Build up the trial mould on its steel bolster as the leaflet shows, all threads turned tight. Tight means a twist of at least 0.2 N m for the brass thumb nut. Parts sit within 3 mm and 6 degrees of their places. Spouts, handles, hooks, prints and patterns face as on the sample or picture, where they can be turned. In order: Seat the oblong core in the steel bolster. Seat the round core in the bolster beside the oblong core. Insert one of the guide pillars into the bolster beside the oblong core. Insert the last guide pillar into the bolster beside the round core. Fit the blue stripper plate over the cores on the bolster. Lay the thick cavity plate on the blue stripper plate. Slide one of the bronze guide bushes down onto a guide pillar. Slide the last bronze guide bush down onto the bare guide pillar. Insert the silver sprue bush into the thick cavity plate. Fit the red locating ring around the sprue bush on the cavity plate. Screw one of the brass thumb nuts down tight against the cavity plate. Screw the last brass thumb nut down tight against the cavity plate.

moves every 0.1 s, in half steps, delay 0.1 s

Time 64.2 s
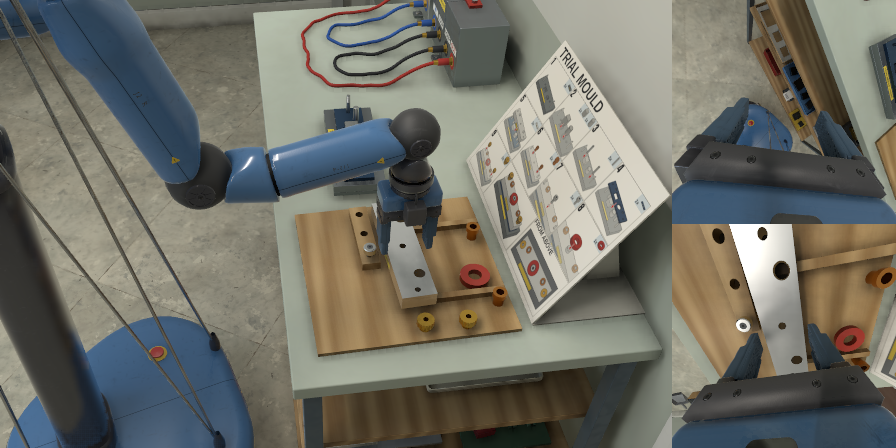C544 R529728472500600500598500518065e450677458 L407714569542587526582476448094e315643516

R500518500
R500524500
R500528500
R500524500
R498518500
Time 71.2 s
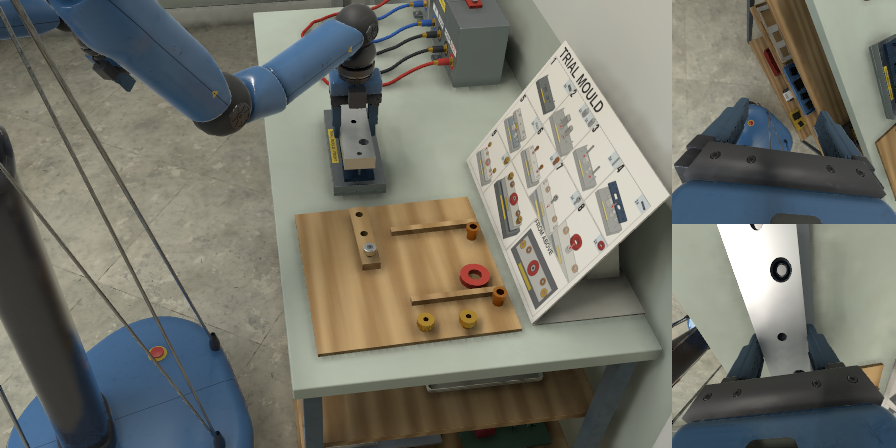C544 R509727548500600500600500508058e455667489 L407714569542587526582476448094e315643516

R500504500
R500504500
R498506500
R498506500
R498506500
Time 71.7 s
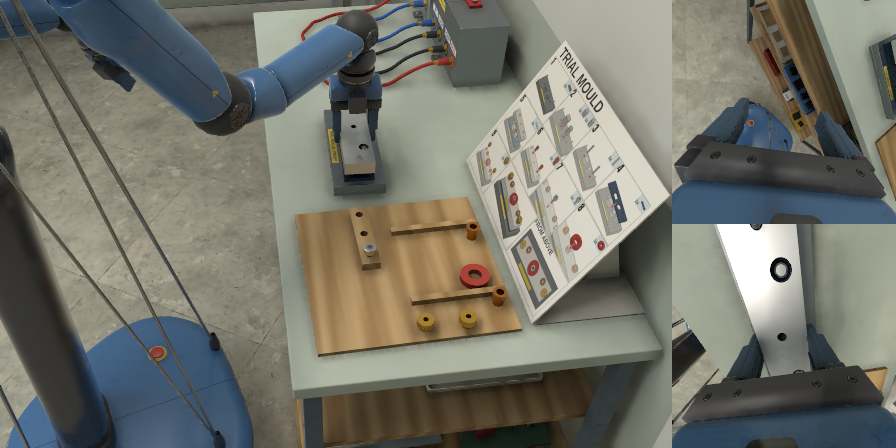C544 R509730548500600500600500508058e455667489 L407714569542587526582476448094e315643516

R500504500
R500504500
R498502500
R498498500
hold
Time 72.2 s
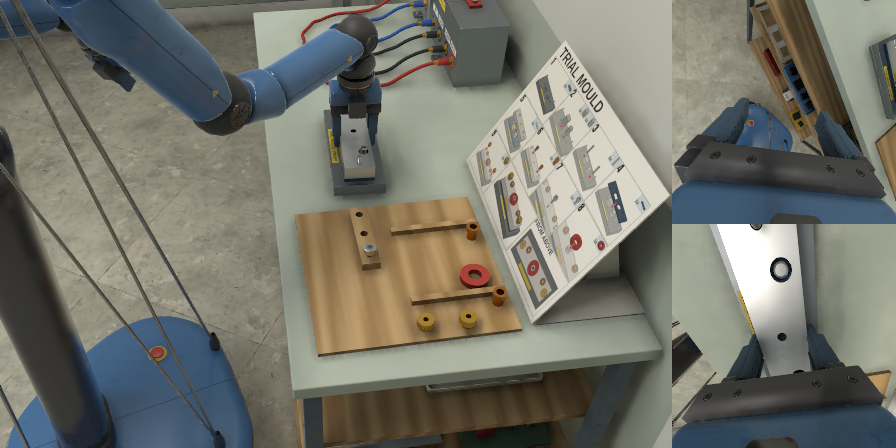C544 R509732549500600500600500508058e455667489 L407714569542587526582476448094e315643516

hold
R498500500500500502510
hold
hold
hold
hold
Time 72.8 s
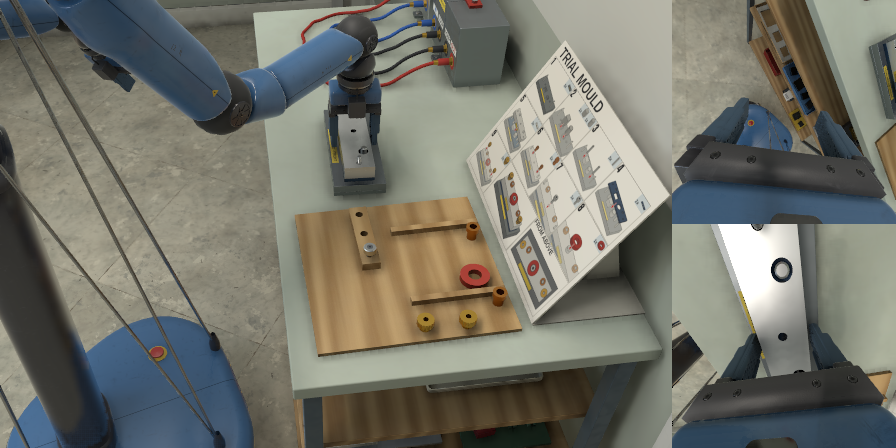C544 R509732549499600500600501509068e455667490 L407714569542587526582476448094e315643516

hold
hold
R500488500
R500474498
R507454495504496496500
R516440486507492493500
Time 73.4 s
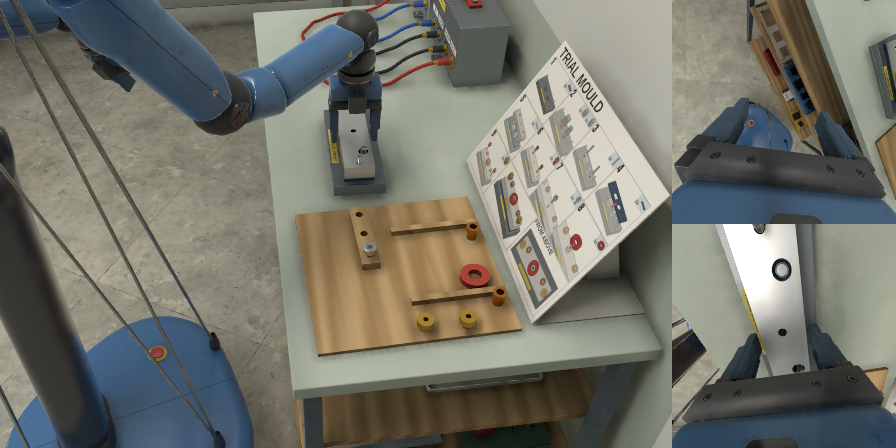C544 R509728548499600501600501509068e455667489 L407714569542587526582476448094e315643516

R534440470512482485500
R550452451515470477500
R564470435511462477500
R573486426505458476470
R577498420496456479500
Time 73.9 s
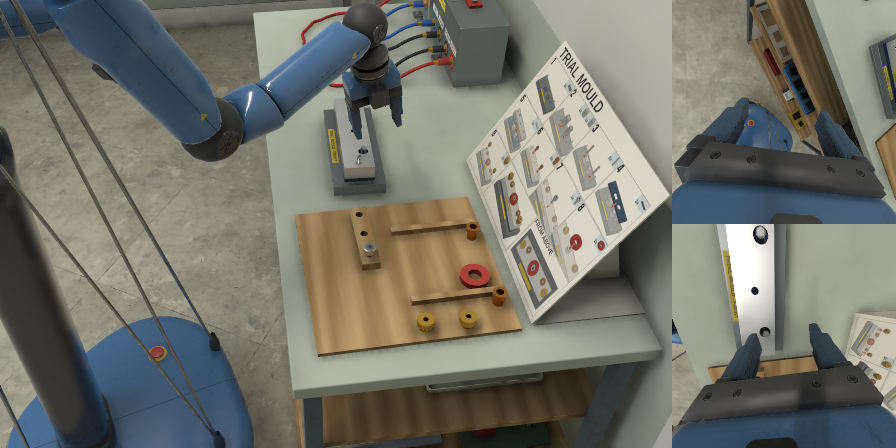C544 R522715536515598513593482533068e453672480 L407714569542587526582476448094e315643516

R578508416490454485500
R578516416485452488500
R576522414483452490500
R574526414483452494500
R568528417482454500500
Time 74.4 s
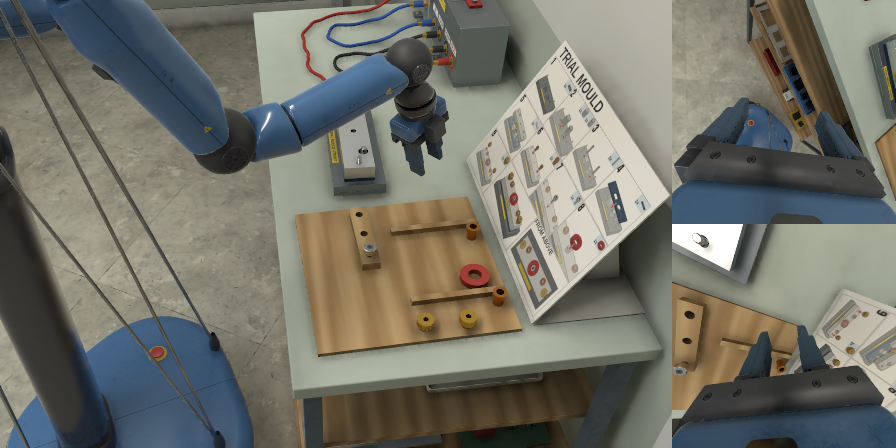C544 R543720513521597511566478571038e458672472 L407714569542587526582476448094e315643516

R563530421483454508500
R559532426482456514500
R547530439486464519500
R535526454490472521500
R521518470492482515500
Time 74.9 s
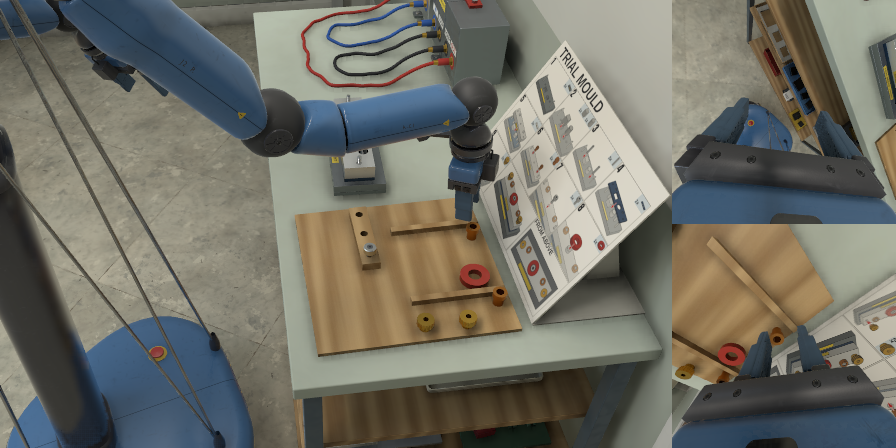C544 R558728493506600503535495594038e476662470 L407714569542587526582476448094e315643516

R508512485495490508500
R501508494498496504500
R500502498
R500500498
hold
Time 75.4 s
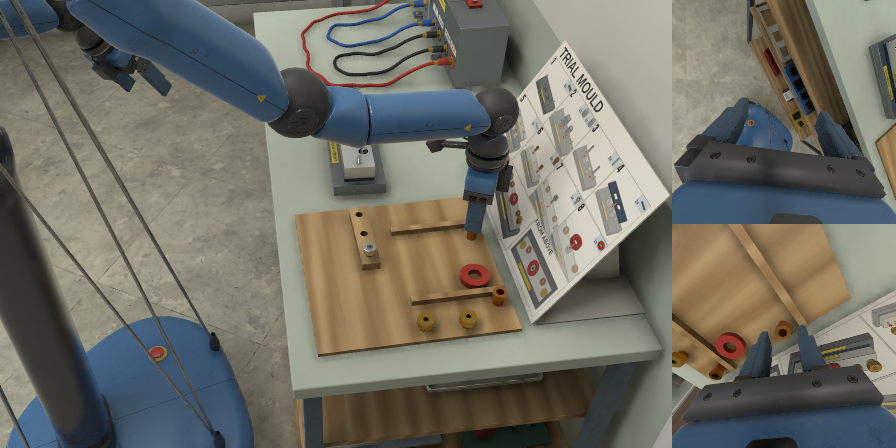C544 R561731490500600500529500596038e485654470 L407714569542587526582476448094e315643516

hold
hold
hold
R498506502
R496516502
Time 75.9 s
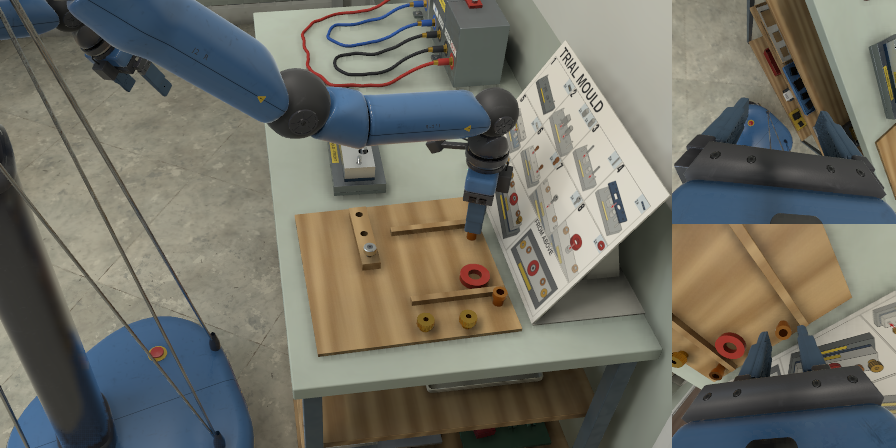C544 R561731490500600500529500596038e485654470 L407714569542587526582476448094e315643516

R498520500
R498518500
hold
R500502500
R500500500500500500462
